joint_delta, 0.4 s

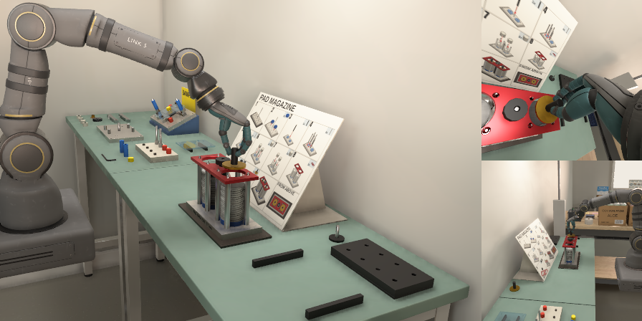R joints 1 2 -16 108 -20 36 33, 484 -154 1046, 1 -1 -100, 80 -60 1, 8, tips 13 27 104, 20 48 106, 5 48 105. Torso joints 525. Base. Camera 8 -1090 1340, 44 85 -29, 89 -46 3

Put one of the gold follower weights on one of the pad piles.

R499498500506497496510492t501510497i499494498m500497499 B500500500
